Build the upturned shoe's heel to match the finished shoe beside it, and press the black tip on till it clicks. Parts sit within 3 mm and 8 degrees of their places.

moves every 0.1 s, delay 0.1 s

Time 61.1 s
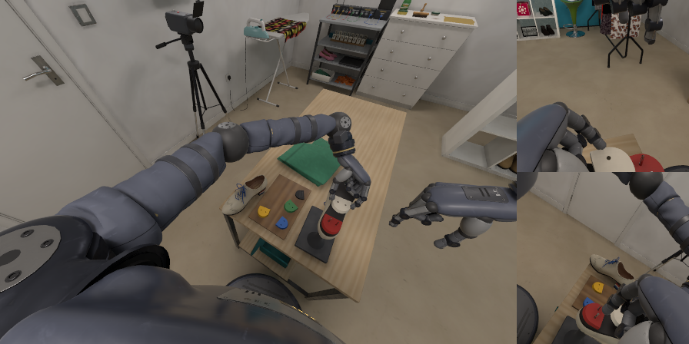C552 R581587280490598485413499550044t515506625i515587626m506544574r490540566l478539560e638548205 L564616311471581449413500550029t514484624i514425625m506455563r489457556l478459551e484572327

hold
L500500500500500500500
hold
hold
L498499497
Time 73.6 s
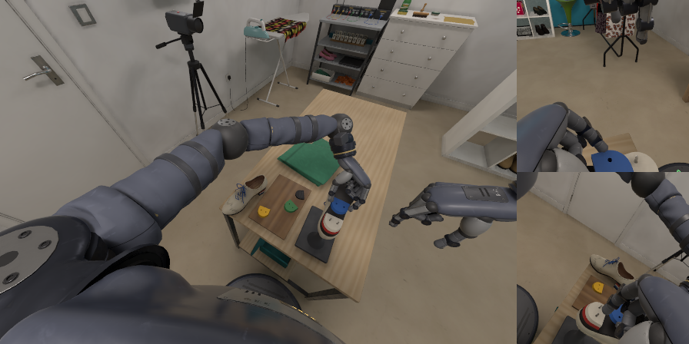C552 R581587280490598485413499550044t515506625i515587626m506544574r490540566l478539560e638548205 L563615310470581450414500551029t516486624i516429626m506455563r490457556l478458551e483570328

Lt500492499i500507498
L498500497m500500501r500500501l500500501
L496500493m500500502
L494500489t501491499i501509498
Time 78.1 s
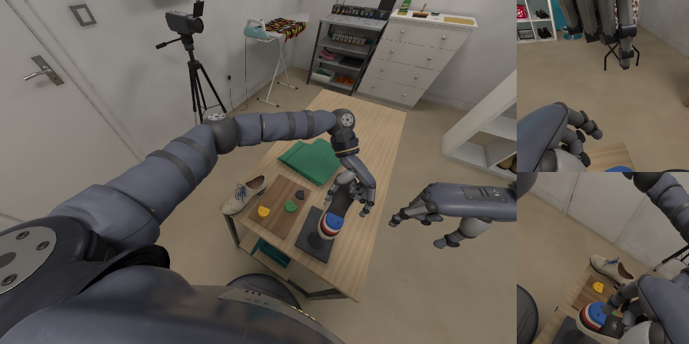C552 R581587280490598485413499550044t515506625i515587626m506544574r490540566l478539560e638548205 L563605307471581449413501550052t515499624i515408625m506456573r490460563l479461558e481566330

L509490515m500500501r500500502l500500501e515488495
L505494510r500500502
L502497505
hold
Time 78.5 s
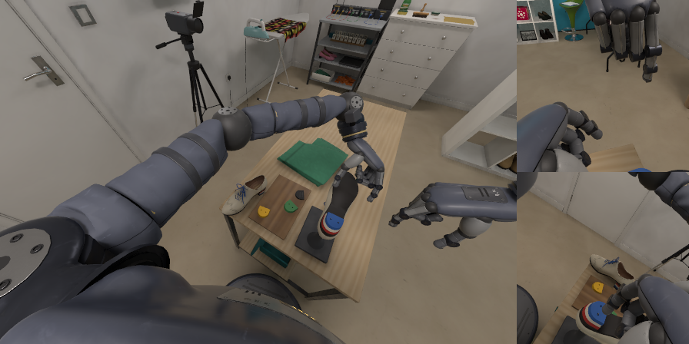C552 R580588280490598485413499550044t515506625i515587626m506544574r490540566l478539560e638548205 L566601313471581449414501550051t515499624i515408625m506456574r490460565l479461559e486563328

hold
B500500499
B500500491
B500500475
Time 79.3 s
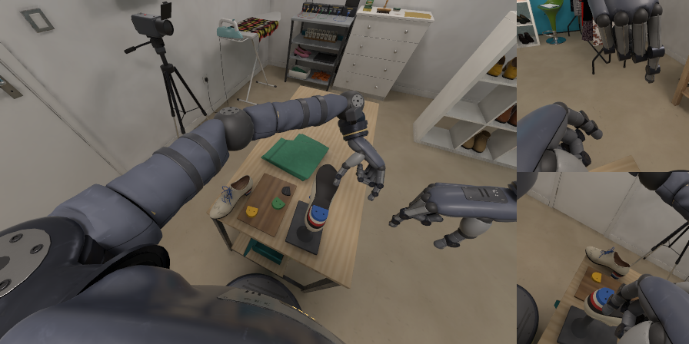C552 R581588279490598485413499550044t515507625i515587626m506544574r490540566l478539560e637548205 L566601313471581449414501550051t515499624i515408625m506456574r490460566l478461559e486563328

B500500454
B500500469
B500500487
L498500502
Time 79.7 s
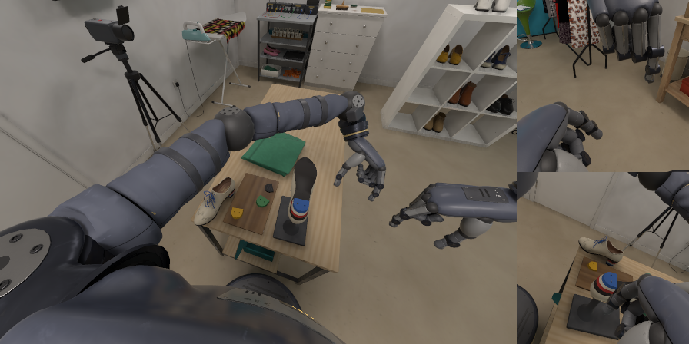C552 R581588280490598485413499550044t515507625i515587626m506544574r490540566l478539560e637548205 L567601313471581449414501550051t515499624i515408625m506456574r490460566l478461559e486563328

hold
R499500501
hold
hold
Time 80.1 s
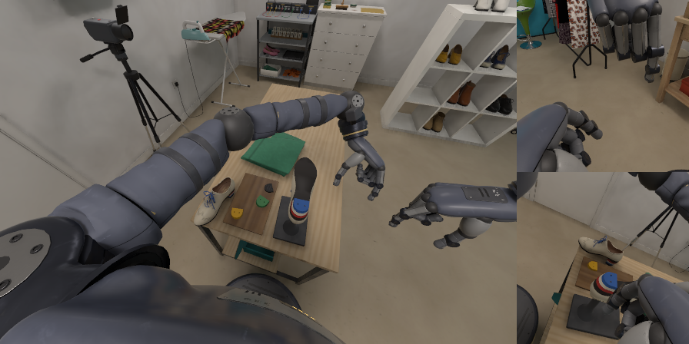C552 R581588280490598485413499550044t515507625i515587626m506544574r490540566l478539560e638548205 L566601314471581449414501550051t515499624i515408625m506456574r490460566l478461559e487563328

hold
Lt500501500i500498500
Lt500506500i500493500
Lt500510499i500489499
Lt500511498i500490498
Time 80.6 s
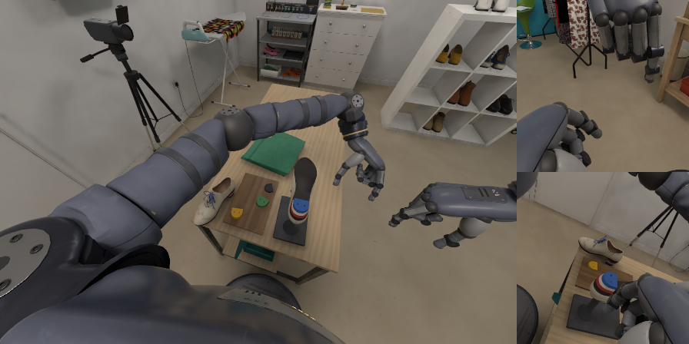C552 R581588280490598485413499550044t515507625i515587626m506544574r490540566l478539560e638548205 L566601313471581449414501550058t515502624i515402626m506456574r490460566l478461559e486563328

Lt500508499
hold
hold
hold
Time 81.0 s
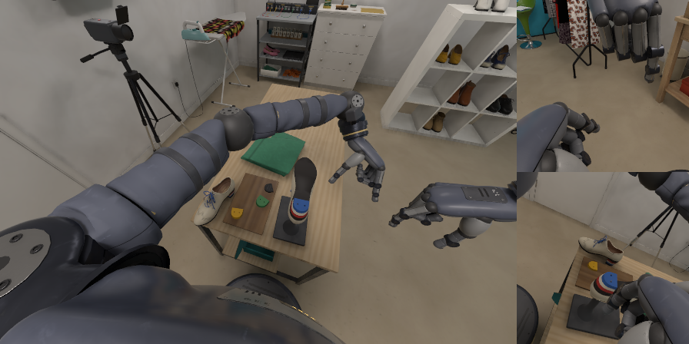C552 R581588280490598485413499550044t515507625i515587626m506544574r490540566l478539560e638548205 L566601314471581449414501550070t515512623i515398625m506456574r490460566l478461559e486563328

hold
L493500500t500487502i500508501
L485500501500499500500t500484500i500512500
L475500503501497499500t500486498i500509500
L466501505502496499500t500490493i500504498
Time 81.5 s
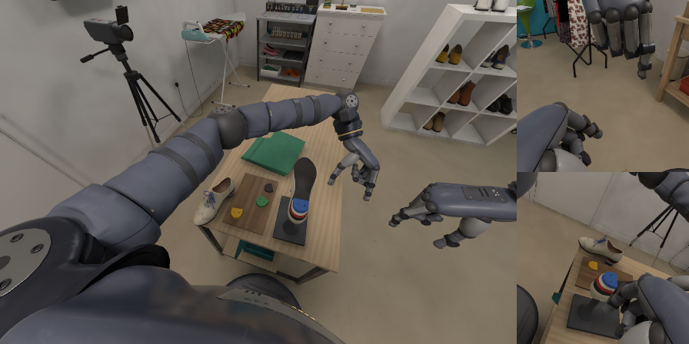C552 R581588280490598485413499550044t515507625i515587626m506544574r490540566l478539560e637548205 L560601314472581449413501549049t515497623i515410626m506456574r490460566l478461559e478564331

L457502510502494499500t500495493i500507488e447501515
L452503514502493499500t500497494i500504493e441500512
L451506517502492499500t500497495i500503492e442502507
L453509520502492499500t500496497i500500501e446503502
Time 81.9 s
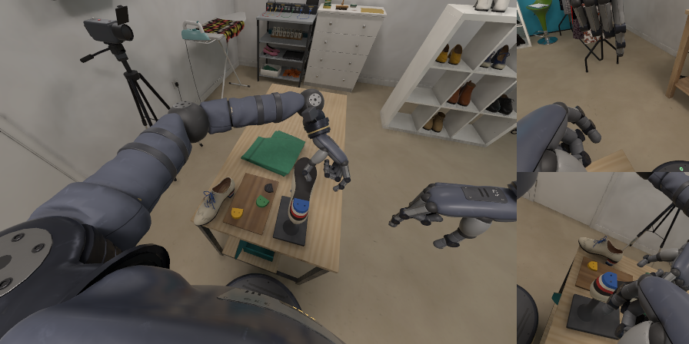C552 R581588280490598485413499550044t515507625i515587626m506544574r490540566l478539560e638548205 L540603320479584449408501539040t515491615i515415617m506456574r490460566l478461559e453565336

L457512524502492499500t500493497i501506500m500500498r500500498l501500499e452504498
L460516527503492499500t499500499i500501497m500500501r500500501l501500500e457505495
L463519530503491499500t500502500m500500501r500500501e463505494
L467523532503491500500m500500501l500500501e470506493
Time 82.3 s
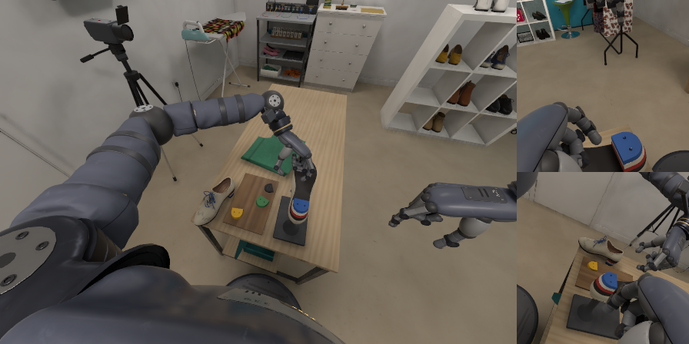C552 R581588280490598485413499550044t515507625i515587626m506544574r490540566l478539560e638548205 L524609330486586450404501528034t515487613i515419615m506456574r490460566l479461559e437566335

L472528532503491500500i500499500e478509493
L477530533503491500500e484510493
L481534533503491500500e492511495
L486537532504491500500
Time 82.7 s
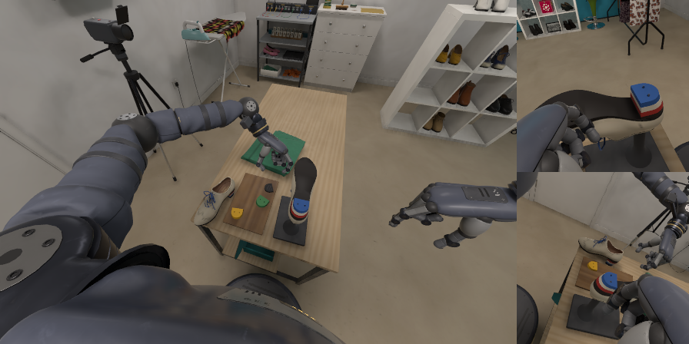C552 R581588280490598485413499550044t515507625i515587626m506544574r490540566l478539560e638548205 L513622344494588453401501514037t515489614i515417614m506456574r490460566l479461560e427570332

L490539530504491500500
L494540529504491500500
L498542528504492500500
L501543526503492500500e520518499
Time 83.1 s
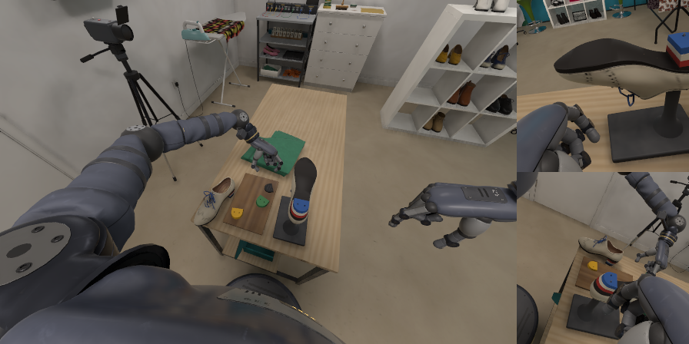C552 R581588280491598485413499550044t515507625i515587626m506544574r490540566l478539560e638548205 L509642359501590457400500499037t515489614i515417615m506456574r490460566l479461560e430579330

L504544525503492500500e525518498
L505543523504493500500e529519497
L506537518503494500500
L506529513502495500500
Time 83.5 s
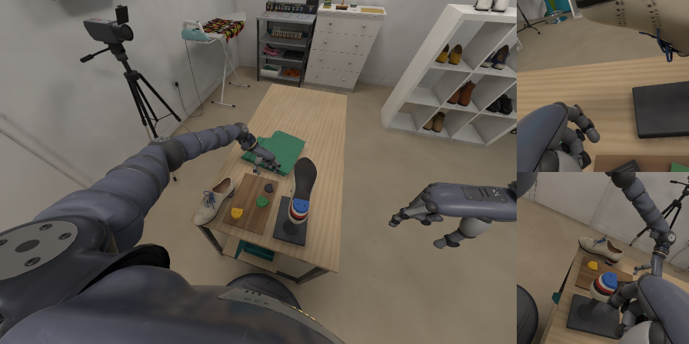C552 R581588280491598485413499550044t515507625i515587626m506544574r490540566l478539560e638548205 L510659368505592461401500489037t515489614i515417615m506456574r490460566l479461560e439585329

L505520509502497500500
L503513506
L502506503501499500500
L501502501
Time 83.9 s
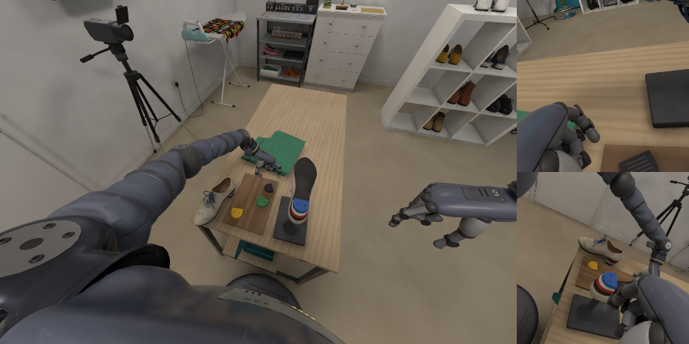C552 R581588280490598485413499550044t515507625i515587626m506544574r490540566l478539560e638548205 L512667372506592463401501485037t515489614i515417615m506456574r490460566l479461560e451591328

hold
hold
L500502495
L501505489
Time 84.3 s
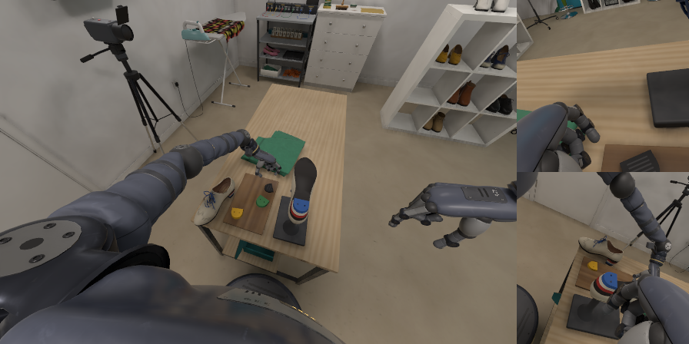C552 R581588280490598485413499550044t515507625i515587626m506544574r490540566l478539560e638548205 L512668372506593463401501485037t515489614i515417615m506456574r490460566l479461560e449591327

L501510483
L501514480
L501517482
L501517488
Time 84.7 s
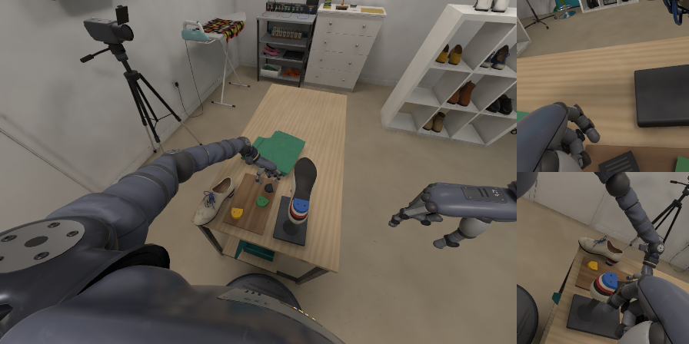C552 R581588280490598485413499550044t515507625i515587626m506544574r490540566l478539560e638548205 L513673364506593463401501485037t515489614i515417615m506456574r490460566l479461560e444594325

L501515493
L500513497
L500510499
L501506499
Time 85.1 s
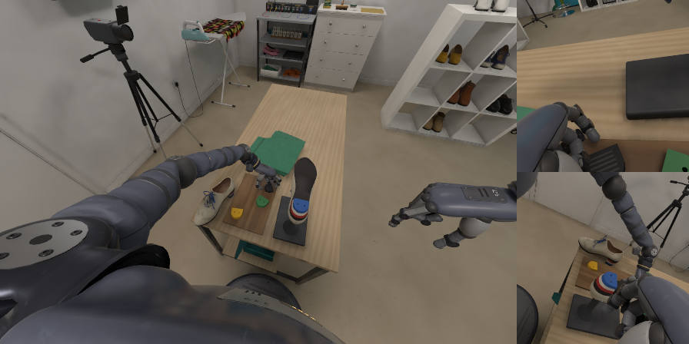C552 R581588280490598485413499550044t515507625i515587626m506544574r490540566l478539560e638548205 L513679362506593463401501485037t515489614i515417615m506456574r490460566l479461560e446598323

L500503500
hold
Lt499500500
hold
Lt499497496i501504494
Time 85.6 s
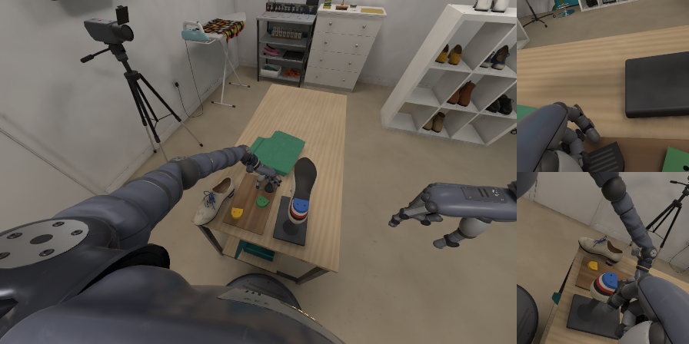C552 R581588280490598485413499550044t515507625i515587626m506544574r490540566l478539560e638548205 L513680362506593463401501485037t516489613i515417615m506456574r490460566l479461560e447598323

Lt500495494i501505493
Li501504494
Lt501496497i501504498
Lt501495499i501505500
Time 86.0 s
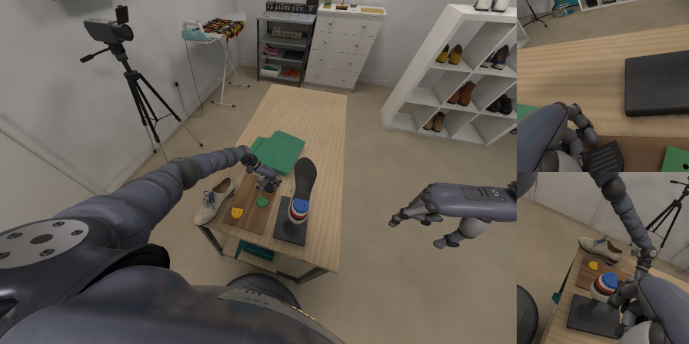C552 R581588280490598485413499550044t515507625i515587626m506544574r490540566l478539560e638548205 L513680362506593463401501485030t516484607i516423607m506456574r490460566l479461560e447598323

Lt500495499i500505500
Lt500495499i500505500
L500500500i500505500
Li501505500
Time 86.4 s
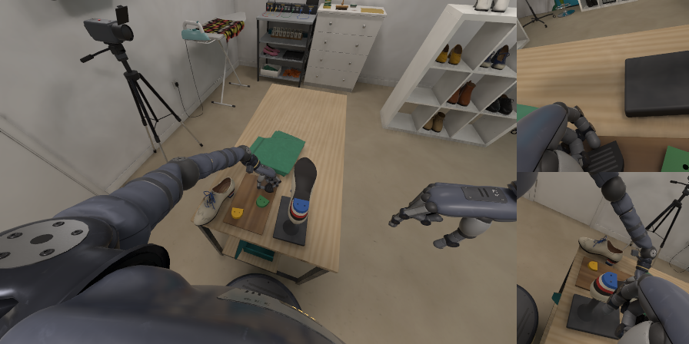C552 R581588280490598485413499550044t515507625i515587626m506544574r490540566l478539560e638548205 L513680362506593463401501485021t516479606i517429608m506456574r490460566l479461560e447598323

Lt500501500i500502499
Lt500497499i501504498m500500498r500500498l500500498
Lt500494498i501506497m500500497r500500497
Lt500493498i501507497m500500497l501500497
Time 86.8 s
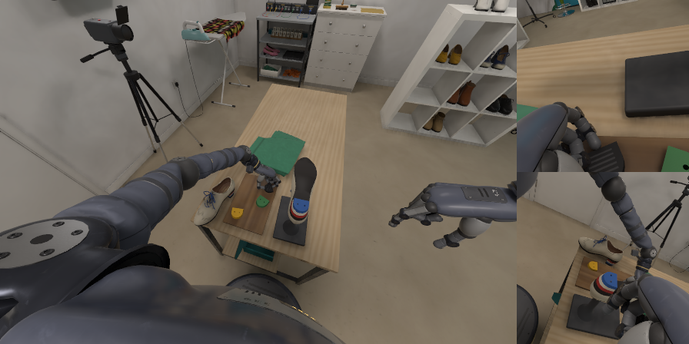C552 R581588280490598485413499550044t515507625i515587626m506544574r490540566l478539560e638548205 L513680362506593463401501485021t517479606i517429608m506456573r490460565l479461558e447598323

L500497500t500492498i501509497m500500497r500500497
L500494500m500500497r500500497l501499497e495494504
L500492500m500500497r500500497
L500489500500499500500m500500497r500500497l500500498
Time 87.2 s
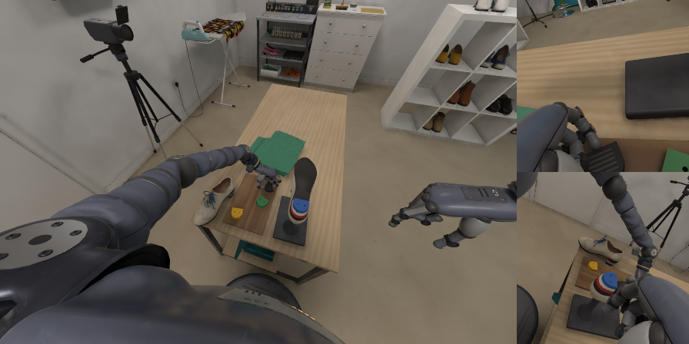C552 R581588280490598485413499550044t515507625i515587626m506544574r490540566l478539560e638548205 L513678362506593463401501485021t517479607i517429608m506456569r490460561l479460555e445596324

L500479499500496500500m500500497r500500497l500500498
L499466498500492500500
L499456495500487500500m500500497r500499498l500499498
L499451493500484500500e456466505
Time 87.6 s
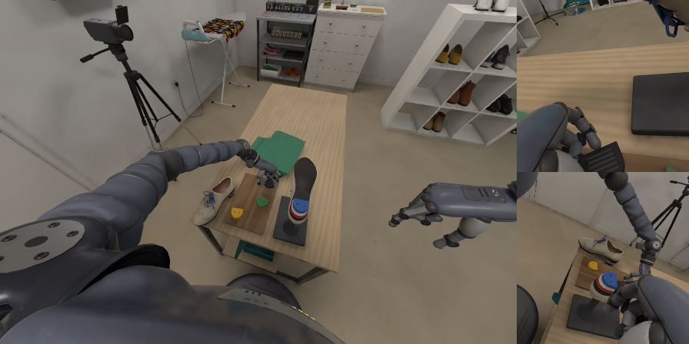C552 R581588280490598485413499550044t515507625i515587626m506544574r490540566l478539560e638548205 L513664361510593464404500473021t517479607i517429608m506456566r491460558l479460553e431589326

L499451490499483500500
L500453488499482500500m500499498r499499499l500499499
L501456486499482499500
L501458484499482499500
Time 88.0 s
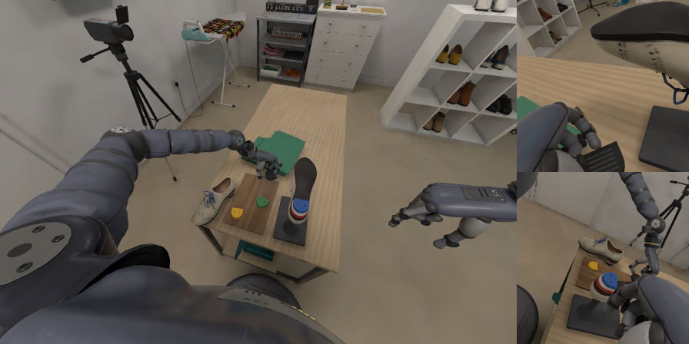C552 R581588280490598485413499550044t515507625i515587626m506544574r490540566l478539560e638548205 L513643357520593469415501448022t517479607i517429608m506455563r490458557l478459551e415572327

L501461481498482500500r500499499
L501463480498483500500e483485494
L502465476499483500500
L503468473500482500500
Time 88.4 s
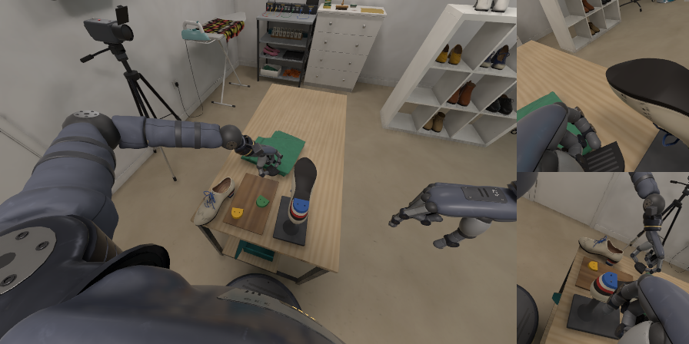C552 R581588280490598485413499550044t515507625i515587626m506544574r490540566l478539560e638548205 L514629349527593473429500430022t517479607i517429608m506455563r490458556l478458551e409564326

L504471468500481500500
L506476462499481500500
L509483457499482500500
L512491454499482500500
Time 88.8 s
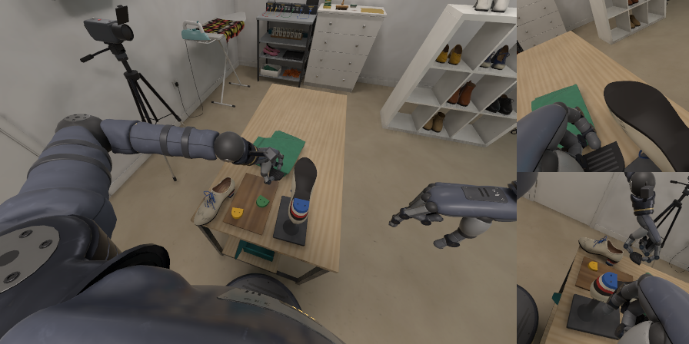C552 R581588280490598485413499550044t515507625i515587626m506544574r490540566l478539560e638548205 L517616332534593483454500411022t517479607i517429608m506455563r490458556l478458551e408566325

L513497458500485500500e535516514
L512501466500489500500e536513513
L510504476499493500500
L507504485499495501500
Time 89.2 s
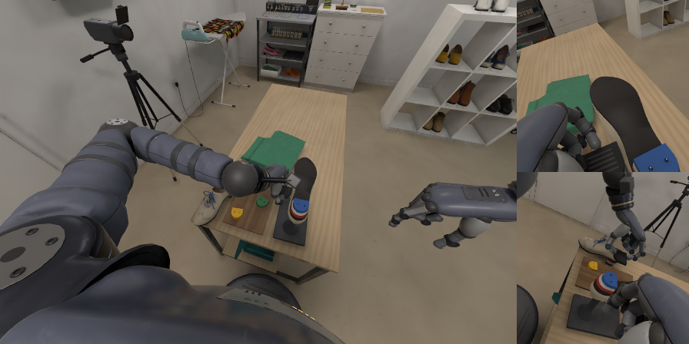C552 R581588280490598485413499550044t515507625i515587626m506544574r490540566l478539560e638548205 L522615318537592489470501405022t517479607i517429608m506455563r490458556l478458551e419571329

L503502493
hold
hold
L505500498
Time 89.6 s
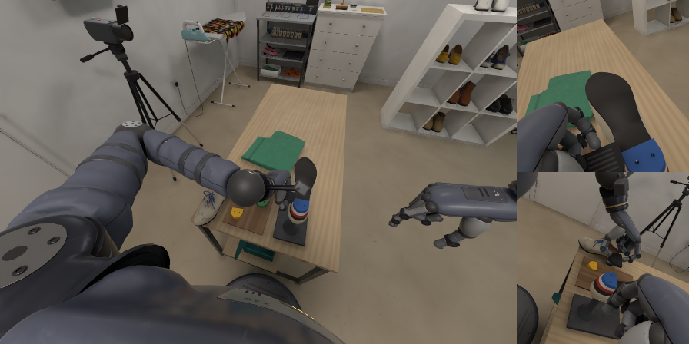C552 R581588280490598485413499550044t515507625i515587626m506544574r490540566l478539560e638548205 L523616315536593490473500404022t517479607i517429608m506455563r490458556l478458551e426574330

L511501497
L515502496
L517502495
L517503495
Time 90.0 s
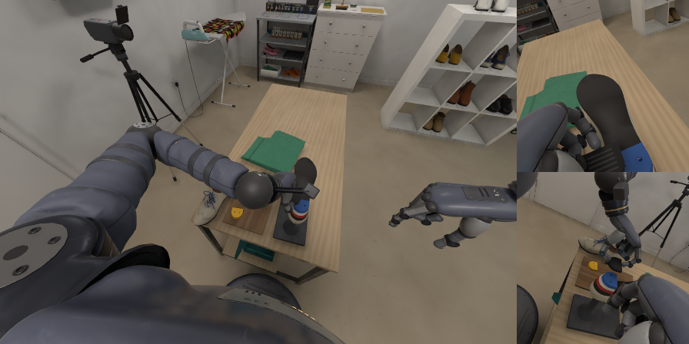C552 R581588280490598485413499550044t515507625i515587626m506544574r490540566l478539560e638548205 L529617313536593490473500404022t517479607i517429608m506455563r490458556l478458551e433576332

L515504495
L510505497
L506505498
L504506499
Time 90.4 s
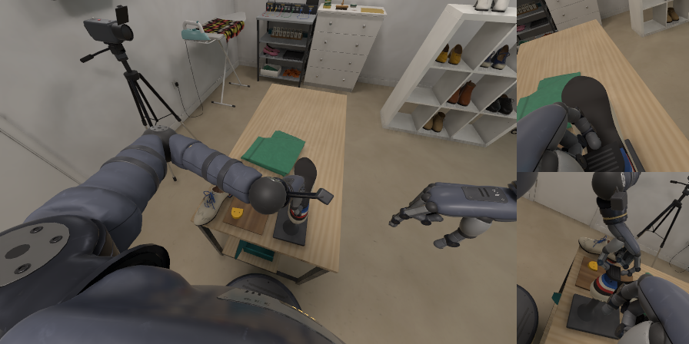C552 R581588280490598485413499550044t515507625i515587626m506544574r490540566l478539560e638548205 L534619312536593490473500404022t517479607i517429608m506455563r490458556l478458551e439579332

L502506499
L501505499e501500500
L500504500
L500503500
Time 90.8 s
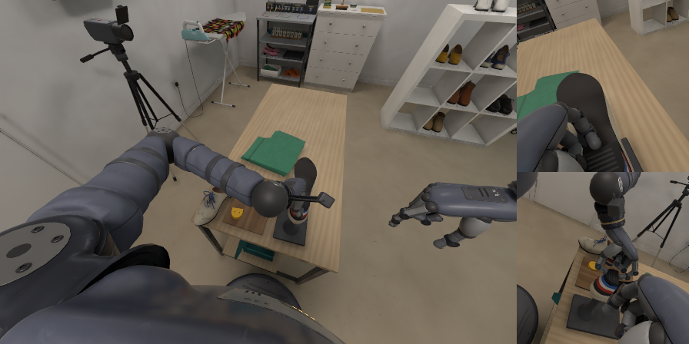C552 R581588280490598485413499550044t515507625i515587626m506544574r490540566l478539560e638548205 L535621312536593490473500404022t517479607i517429608m506455563r490458556l478458551e440580332

L500503500
L500502500
L500502499
hold
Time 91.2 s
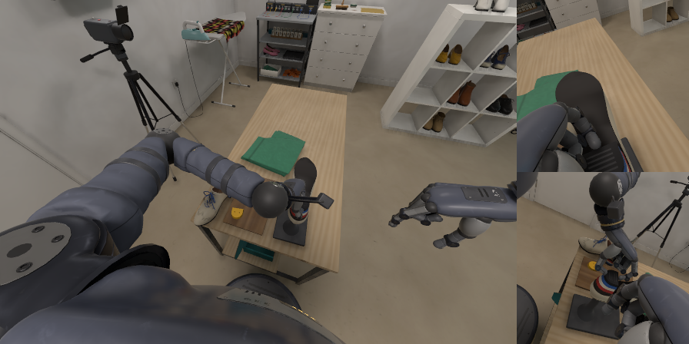C552 R581588280490598485413499550044t515507625i515587626m506544574r490540566l478539560e638548205 L535622312536593490473500404022t517479607i517429608m506455563r490458556l478458551e440580332

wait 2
L500504499t500488495i502513495m500500501
L500506499t500485494i503517493
L501509499500500500500r500499500
L501512499
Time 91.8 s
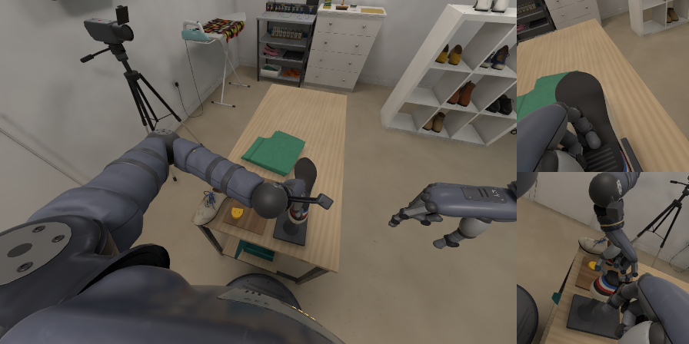C552 R581588280491598485413499550044t515507625i515587626m506544574r490540566l478539560e638548205 L535623312537592490473500404022t517478606i517428608m506455563r490458556l478458551e440581332

L502514499t501485496m500500499
L502515499
L502516499
L503516499
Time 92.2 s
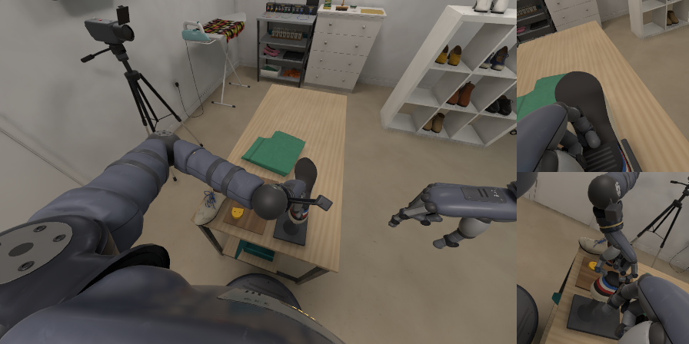C552 R581588280491598485413499550044t515507625i515587626m506544574r490540566l478539560e639548206 L536623312538592491473501404022t517478605i517428607m506455563r490457556l478458551e440582332

hold
L502514499
L502511499
L501507499
L500503499
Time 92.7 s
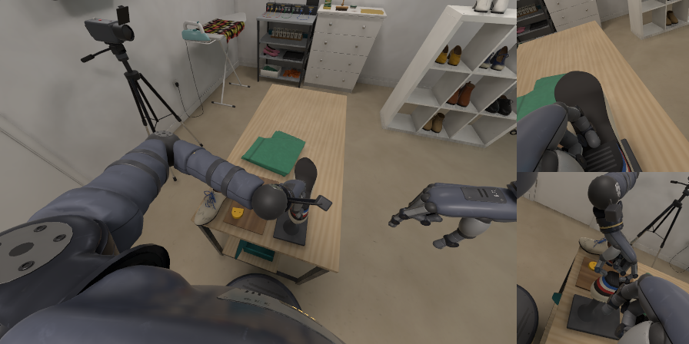C552 R581588280491598485413499550044t515507625i515587626m506544574r490540566l478539560e638548205 L535623312537592491473501404022t517479605i517428606m506455563r490457556l478458551e440582331

L500500499e501497502
L500498499
L500497499
hold
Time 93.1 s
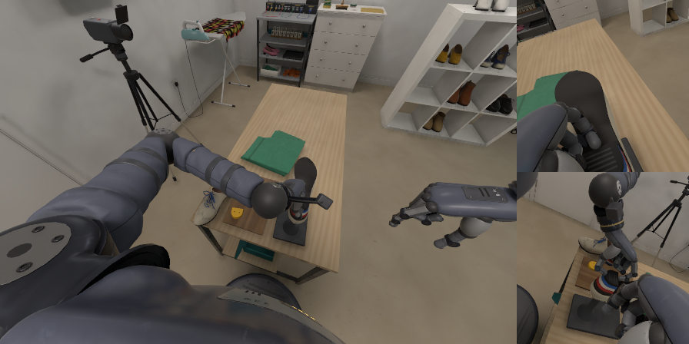C552 R581587280490598485413499550044t515507625i515587626m506544574r490540566l478539560e638548205 L535622312537593490473500404022t517479607i517429608m506455563r490457556l478458551e440580331

hold
L500497498t501487496i502513495
Lt500496499i500505499
Lt500501500i500499500
L500496499t500503500i500498500
